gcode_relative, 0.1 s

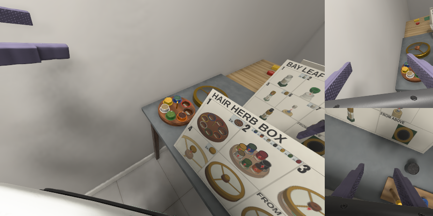R 406 -446 164, 25 -16 -95, -57 -82 -1, 68. L 360 294 449, 88 -38 -29, -46 -85 -25, 128. Base. Camera 148 14 518, 66 12 -74, 18 -98 0

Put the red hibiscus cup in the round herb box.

T1 G91 G1 X-14.1 Y-22.5 Z-3.6 A-0.4 B-0.4 C-2.9 S67.9
